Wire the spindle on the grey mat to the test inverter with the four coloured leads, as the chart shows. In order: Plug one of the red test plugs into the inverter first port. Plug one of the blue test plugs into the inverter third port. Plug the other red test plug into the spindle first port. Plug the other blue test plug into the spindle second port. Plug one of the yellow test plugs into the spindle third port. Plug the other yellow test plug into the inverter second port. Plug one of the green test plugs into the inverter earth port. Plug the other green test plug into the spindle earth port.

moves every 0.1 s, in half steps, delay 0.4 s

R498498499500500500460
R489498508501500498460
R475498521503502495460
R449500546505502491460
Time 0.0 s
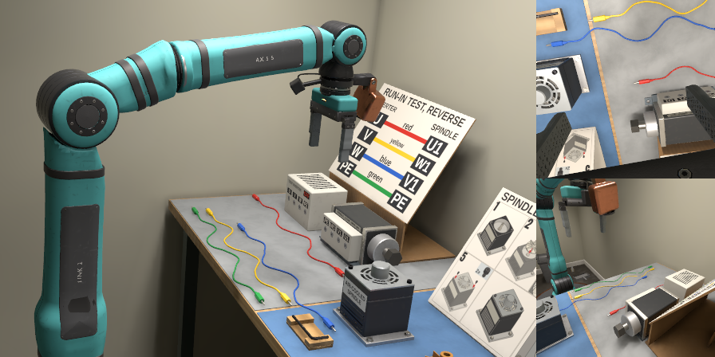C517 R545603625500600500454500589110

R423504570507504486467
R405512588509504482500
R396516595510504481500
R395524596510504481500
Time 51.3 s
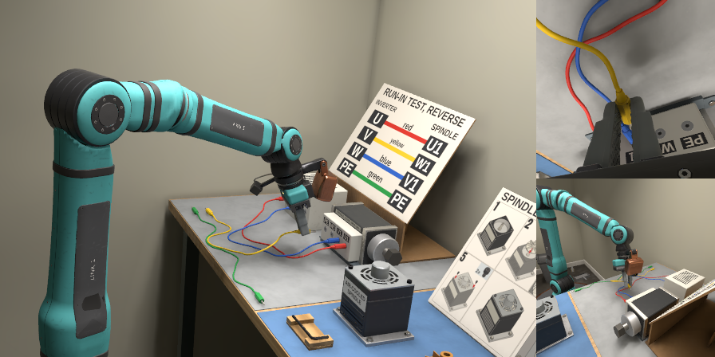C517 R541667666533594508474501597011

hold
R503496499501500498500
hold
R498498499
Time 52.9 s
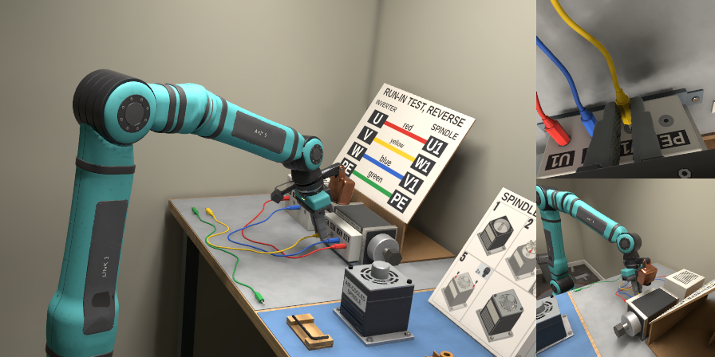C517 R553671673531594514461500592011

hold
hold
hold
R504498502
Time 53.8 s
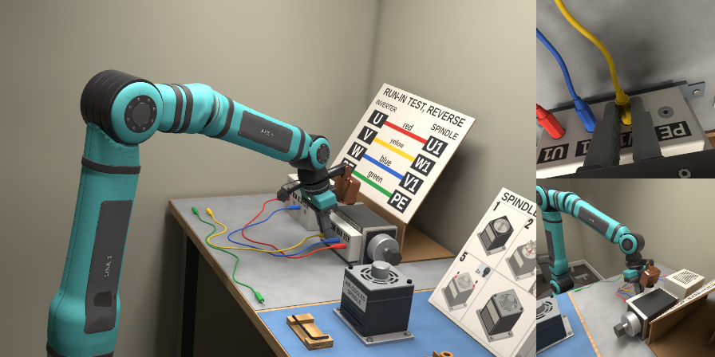C517 R556671675531594513461500592011

R498496499500498500511
hold
hold
hold
R495490496
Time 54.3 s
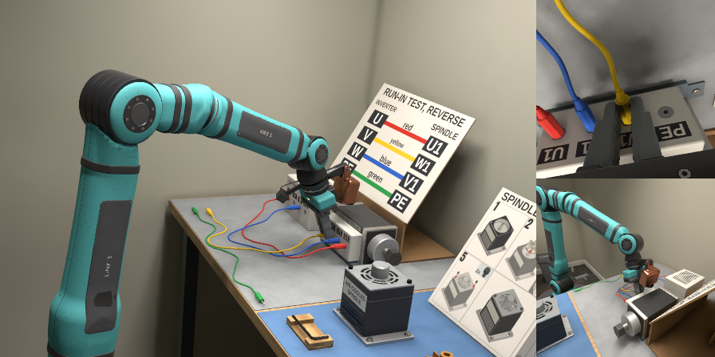C517 R556671675532594514461500592013

R490474493
R471456501500496500500
R445442515500488500500
R421446535500472500500
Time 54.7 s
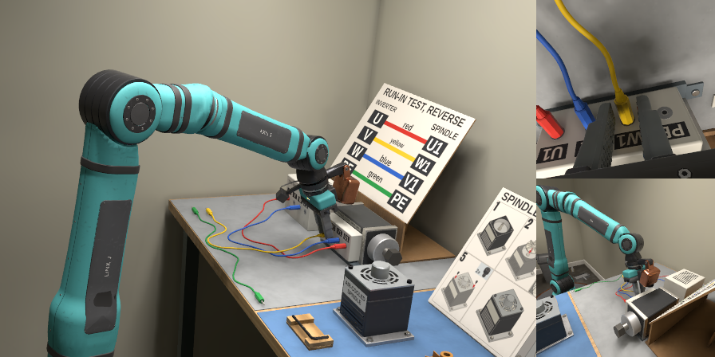C517 R555671675531594514460500592022

R405462553500454500500
R396480566500442500500
R394492573500436500500
R391496576503434500500
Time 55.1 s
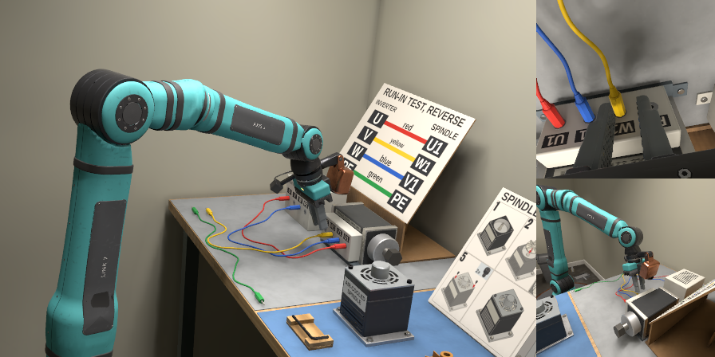C517 R549664676531594515457500590022

R392498574503432500500
R391498573503432500500
R391498575501432502500
R390500573501432502500
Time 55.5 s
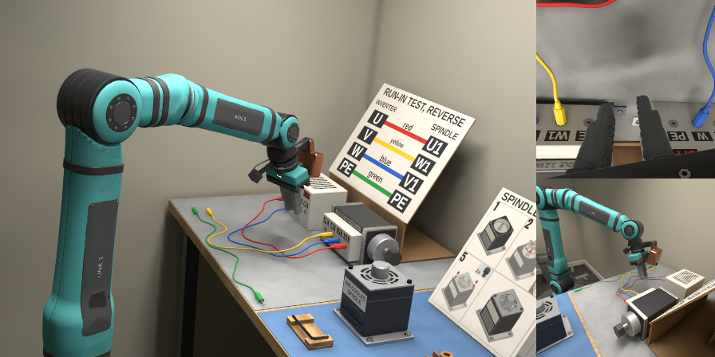C517 R532660687525594524429501571022

R390502572501432502500
R389502571503434501500
R389502572502434502500
R390504572502434502500
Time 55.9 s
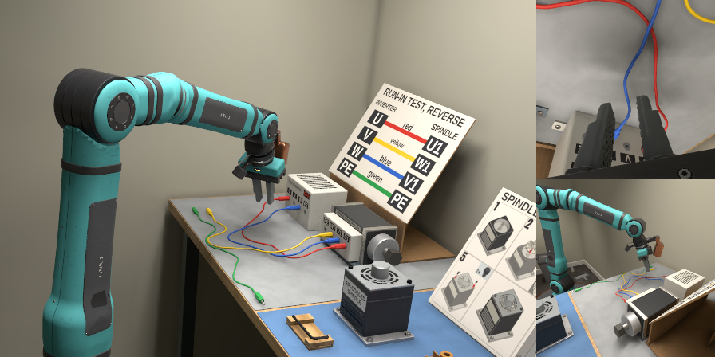C517 R513660701514594532407501537022

R392512569502432502500
R407522559502440502500
R432528541502452502500
R461526522501468502500
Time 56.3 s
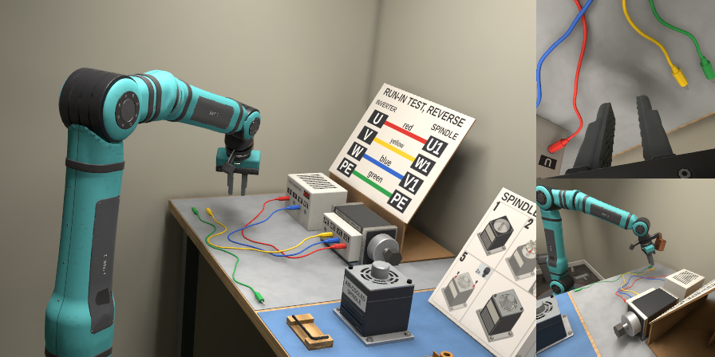C517 R494661713500594535400501498022

R482514509
R493504501
hold
R499498497500500500500
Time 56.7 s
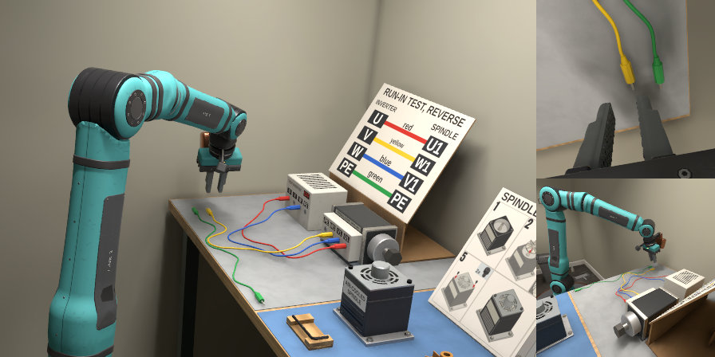C517 R479665723488594533406500465022

hold
R500514500500502500500
R498542504500504500500
R498564506500506500500
R497568503
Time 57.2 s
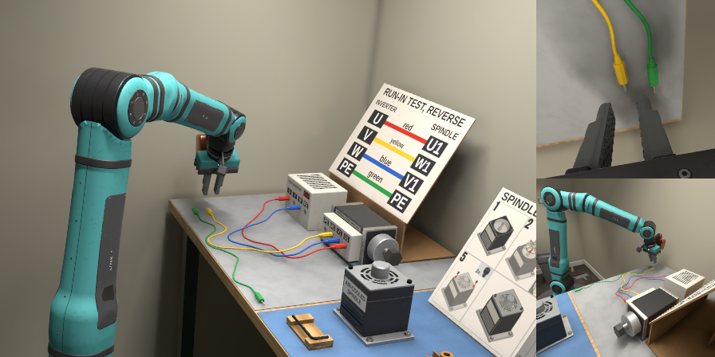C517 R478666724486593533408500461022

R498556499
R499540497
R499524497
R499510497
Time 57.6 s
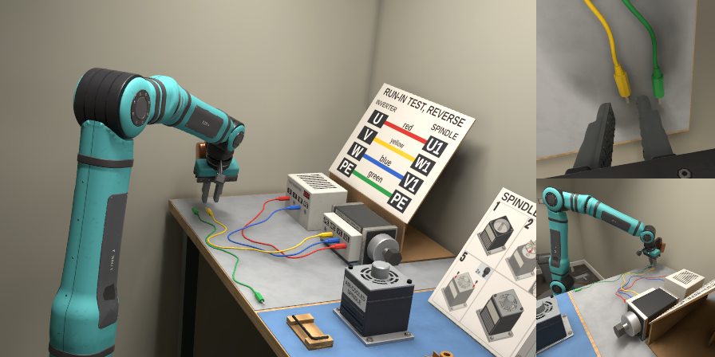C517 R478674725486593533407500463022

hold
hold
R501500498500500500478
hold
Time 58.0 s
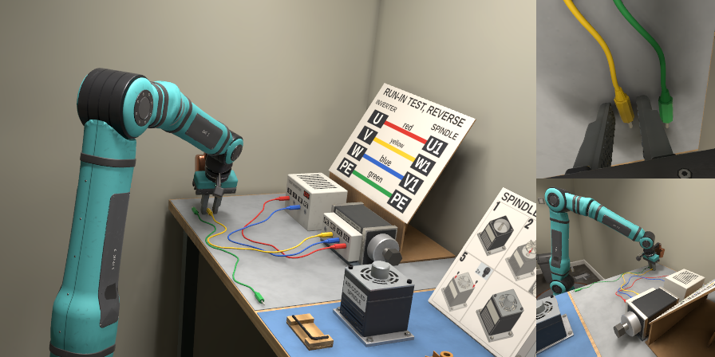C517 R478681725487593533407500463022

hold
hold
R498494499
R498484499
R501466498500504500500
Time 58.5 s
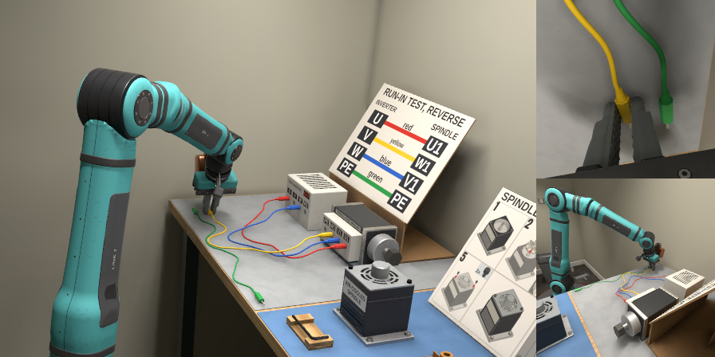C517 R478681725487593533407500463011

R501446496500514500500
R510432497500528500500
R518428498500544500500
R534436498501556498500
R550448496500564498500
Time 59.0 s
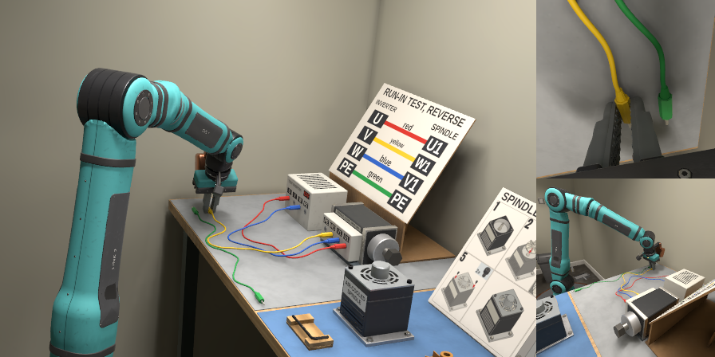C517 R478679725487593533407500464011

R566466494500566498500
R574476492500566500500
R578484492500564500500
R577490490500564498500
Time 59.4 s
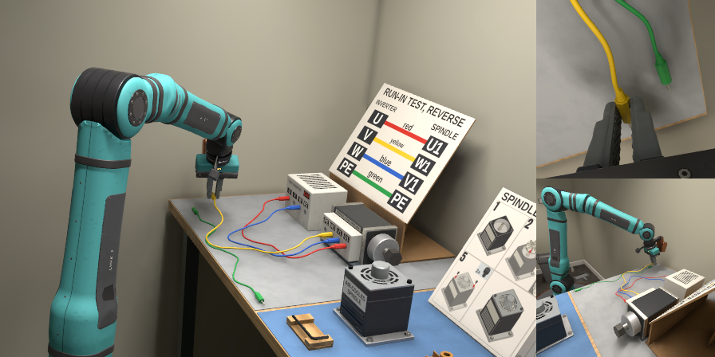C517 R481668725494593535401500486011

R578494490501566498500
R577496489501566497500
R577498490501566497500
R576504491499564498500
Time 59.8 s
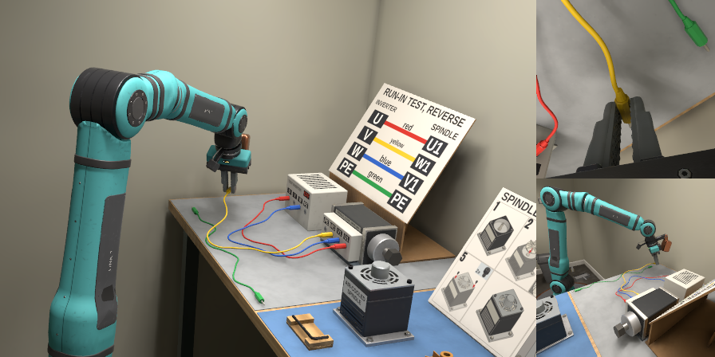C517 R495663724510594534404499530011

R572514493499566498500
R567528496499566499500
R554534497500558500500
R536532499500546500500
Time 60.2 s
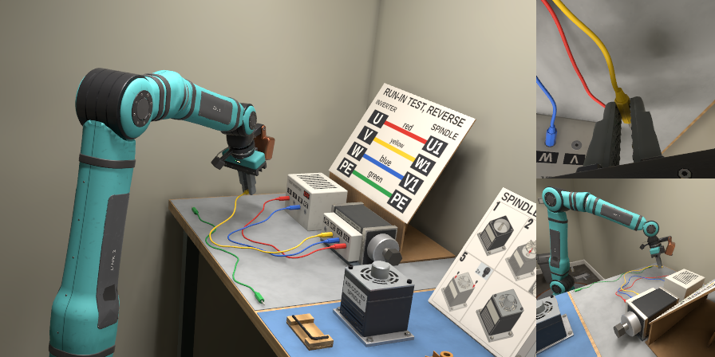C517 R506663723521593529420500560011

R525520501501530498500
R522510505
R521502507
hold
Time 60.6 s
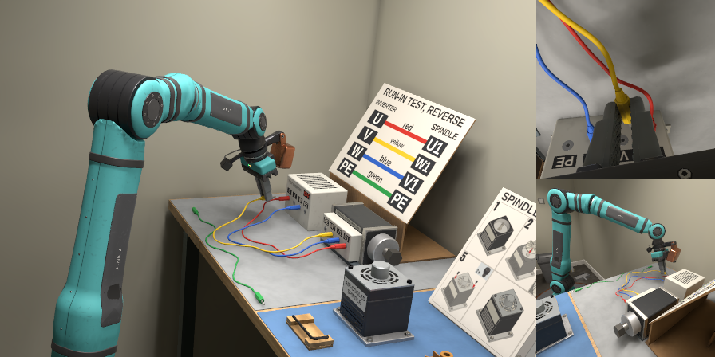C517 R519668722531594517452500588011

hold
R501496498500500500500
hold
hold
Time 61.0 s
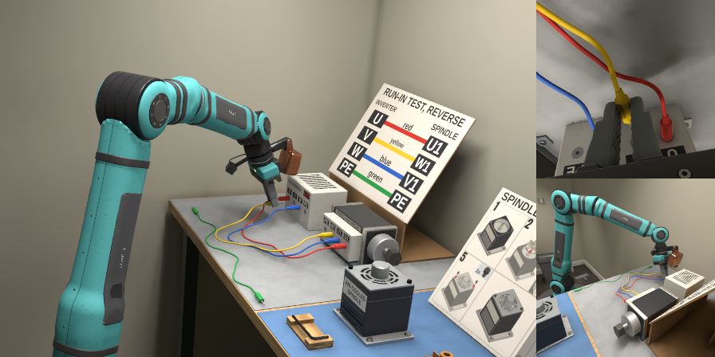C517 R523671723533593514461500592011

R515498504
R530498511499502502500
R534498512
R528498510
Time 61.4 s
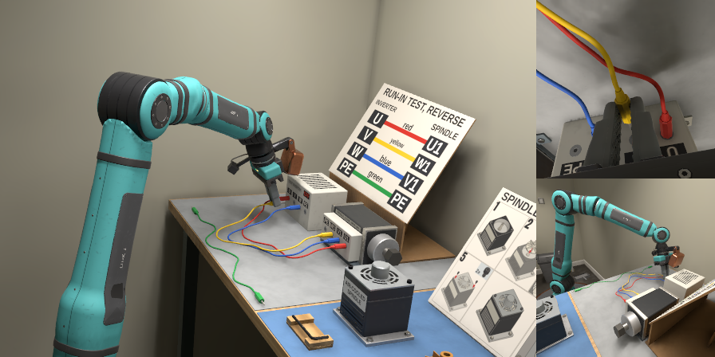C517 R524670724533593514461500592011

R519496506
R517496505
R518498508
R520498508
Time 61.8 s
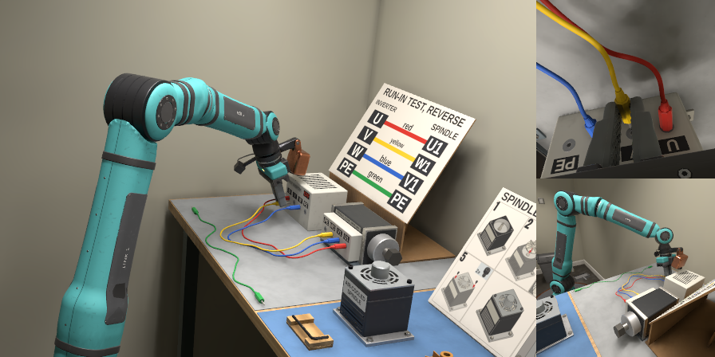C517 R528671725532594513462500592011

R524498510
R524498510
R522498509
hold
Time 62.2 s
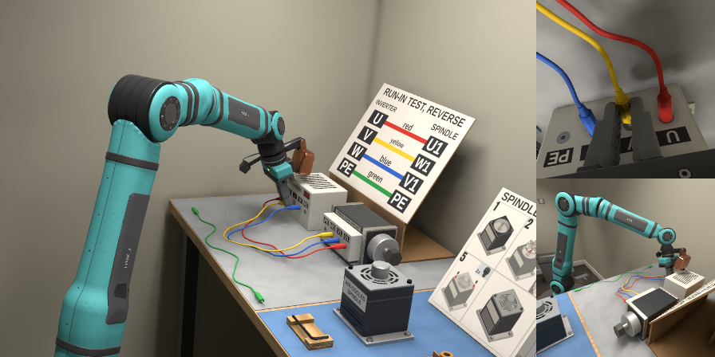C517 R532671727532594513462501592011

hold
R506498502
R496498498
hold
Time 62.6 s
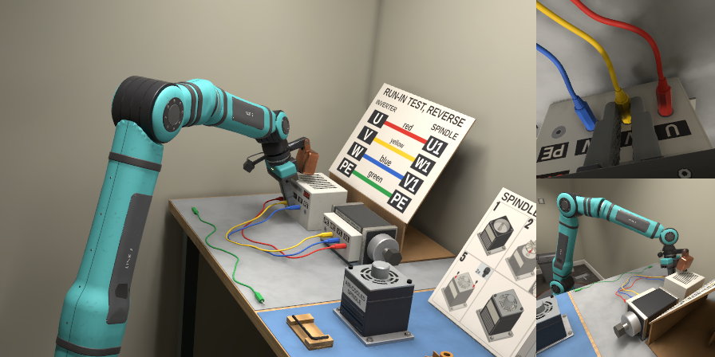C517 R533671728531594512462501592011

hold
R499498497
hold
hold
R499498497502500501511
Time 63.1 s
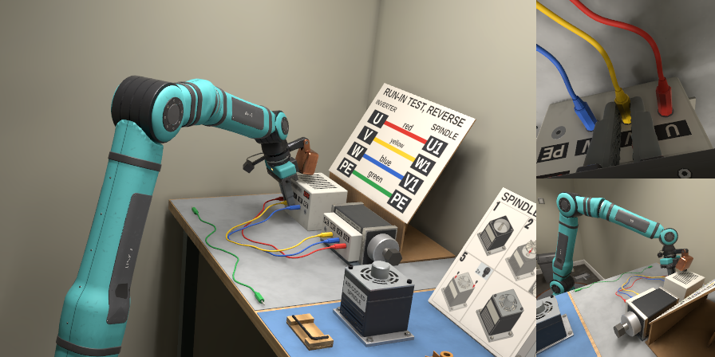C517 R533671728532594513462501592011

hold
hold
hold
R497490497
R493480495
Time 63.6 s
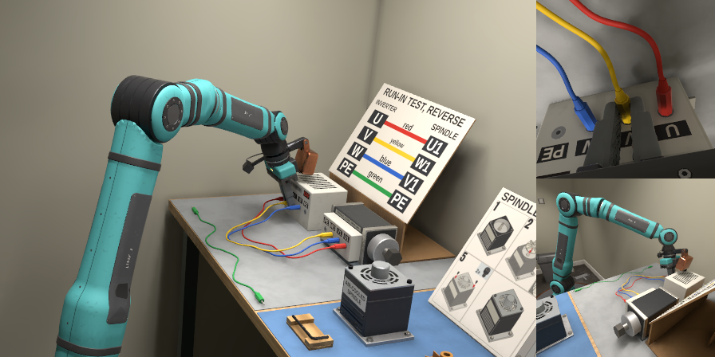C517 R533671728533594513462500592019

R485464494
R472448490
R456446490500494500500
R439456490500486500500
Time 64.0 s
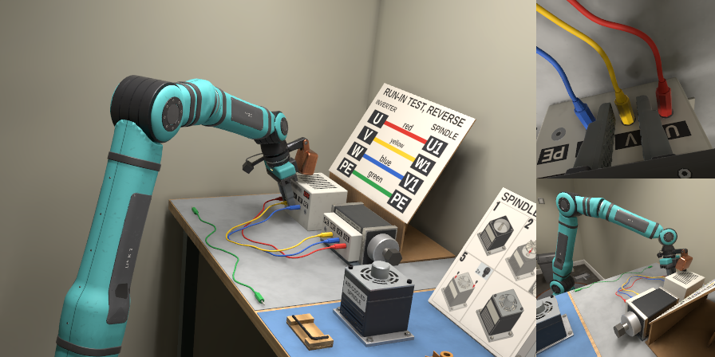C517 R533670728532594514462500592022

R427472493500472500500
R419484494500456500500
R417490496500444500500
R414494495500436500500
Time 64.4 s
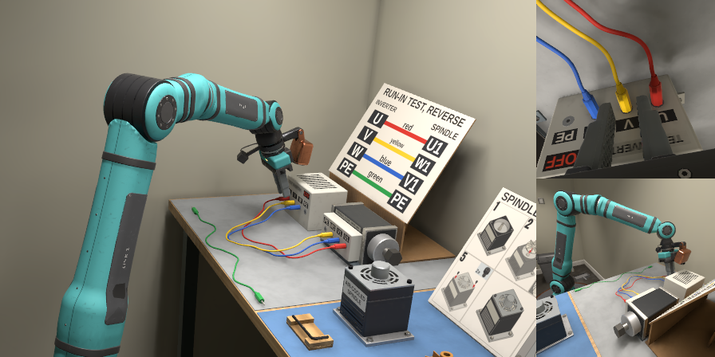C517 R528663726532594514460500592022

R414496496500434500500
R413498495501434501500
R412498496501434501500
R414498495501436502500
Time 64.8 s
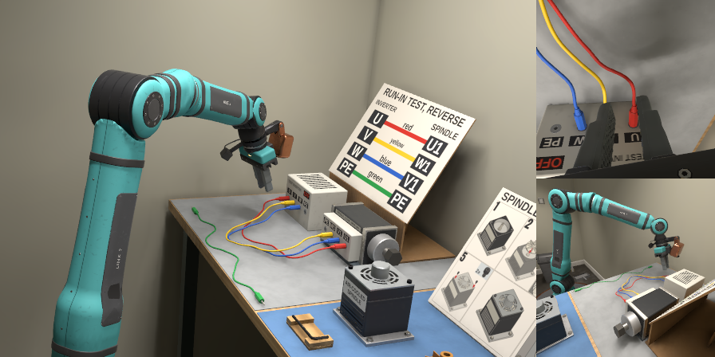C517 R514660726528594522438500578022

R413498494501436502500
R412498496501434502500
R413500493501434502500
R414502493500434500500
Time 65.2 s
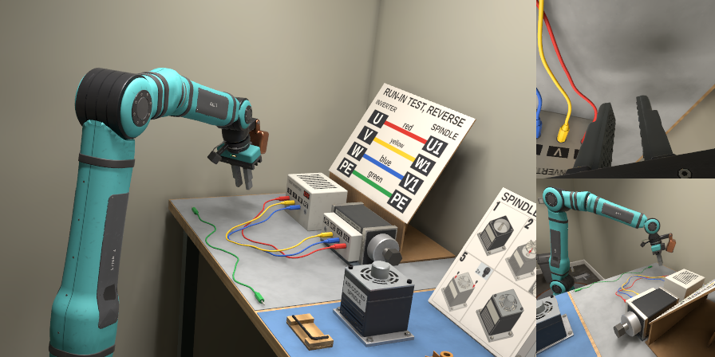C517 R497660725516594532410500543022

R414506492500434500500
R414514492500434502500
R428522492500442502500
R452526495500454502500
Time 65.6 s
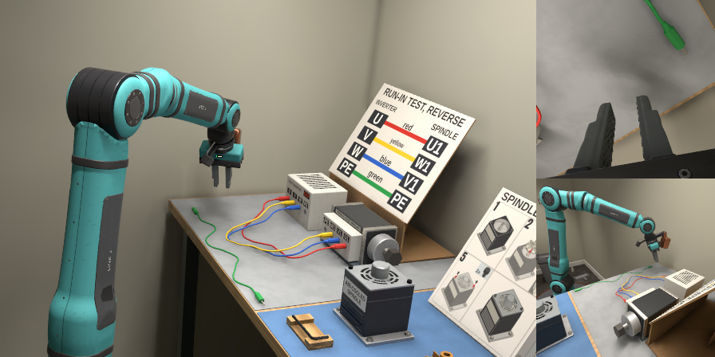C517 R484661725504594535400500510022

R474522496500470502500
R490514497
hold
hold
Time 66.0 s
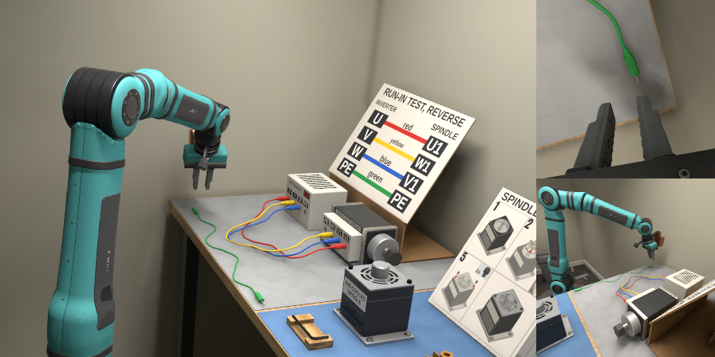C517 R470664724491594534404501473022

hold
hold
hold
R500496496
hold
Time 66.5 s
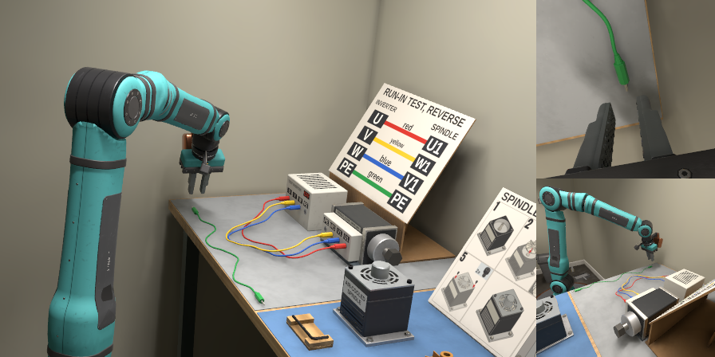C517 R468666724487594533407500464022

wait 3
R500526500
R499552504
R497570503
R497564501
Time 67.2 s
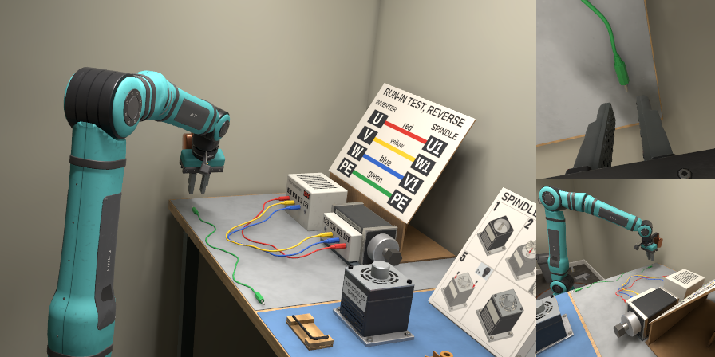C517 R468666724487594533407500464022

R499548497
R501532498
R499516497
hold
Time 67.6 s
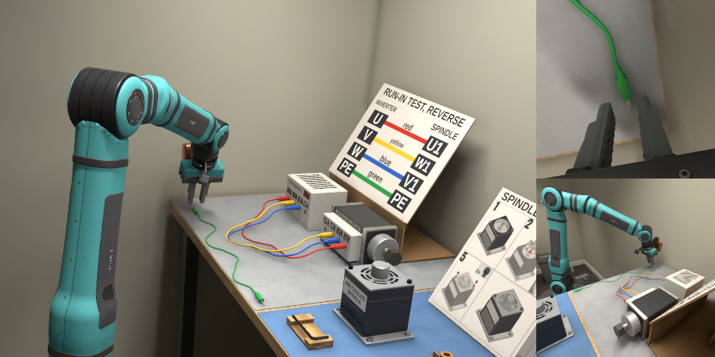C517 R468676724487594533407500464022

hold
hold
R499498497503500499478
hold
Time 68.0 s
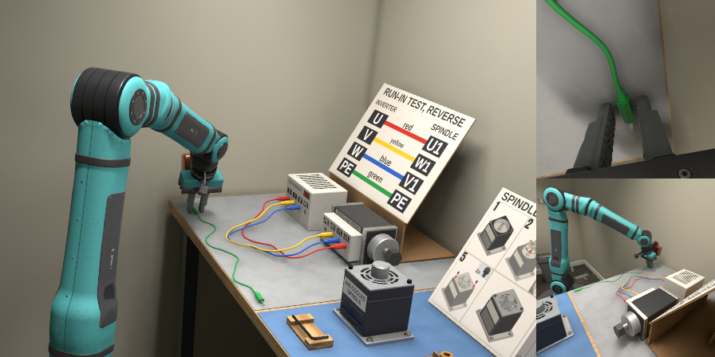C517 R468681724487594533407500464022

hold
R501498498500500500500
R501494498
R501482498
R501462498
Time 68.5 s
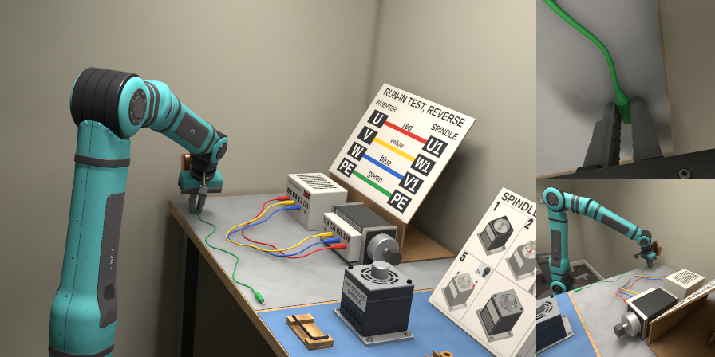C517 R468681724487593534407500464011

R506434496500508500500
R513410494500520500500
R530400488500538500500
R550400483500552500500
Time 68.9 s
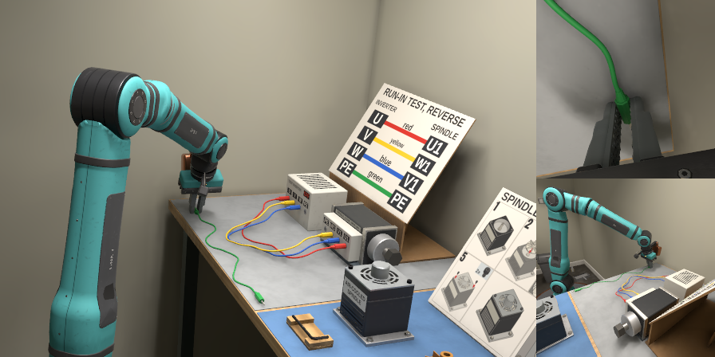C517 R468680724487593533407500464011

R569410476500560500500
R581422472500564500500
R592436466500566498500
R598450464500566498500
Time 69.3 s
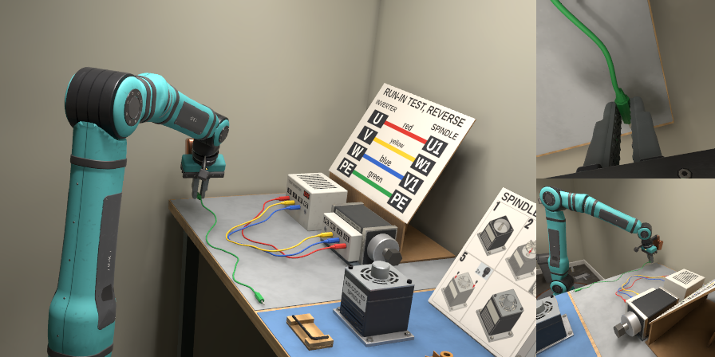C517 R472665723492593535403500477011

R604470461500566498500
R608490459500564498500
R608512458499564498500
R605528460499564498500
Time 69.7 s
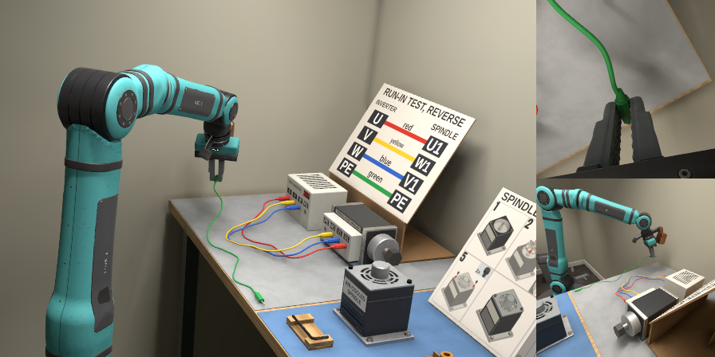C517 R486652719505593535401499516011

R600544462499566498500
R595558465499566498500
R588570471499566498500
R579574477499562499500
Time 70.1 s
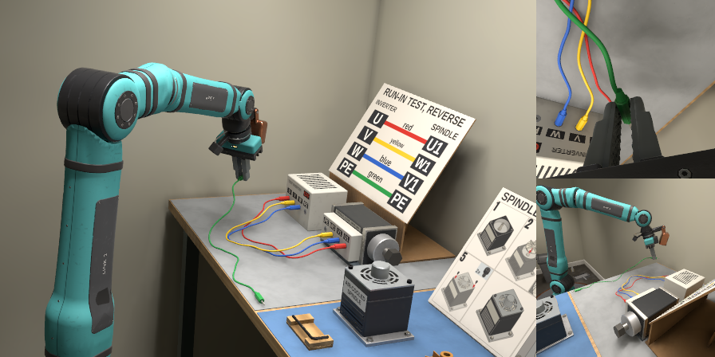C517 R502651713516593532412499548011

R560568486498552499500
R540552493498538499500
R530530500500522500500
R527512504
